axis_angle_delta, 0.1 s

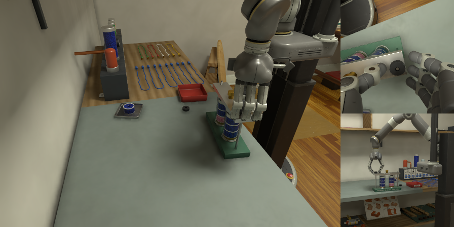R 440 421 190, 0 0 -100, 40 91 0, 42, tips 0 -34 175, 30 31 178, 0 32 178, -30 31 178. Base. Camera 781 907 548, -19 -81 -56, -97 23 -1

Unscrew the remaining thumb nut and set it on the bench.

position: -0.1 0.1 -0.1; rotation: 0.00 0.00 -1.00 27.0; gripper: 4.2; thumb: 0.0 -0.1 0.0; index: 0.0 0.0 0.0; middle: 0.0 -0.1 0.0; ring: 0.0 0.0 0.0
base: 0.0 0.0 0.0
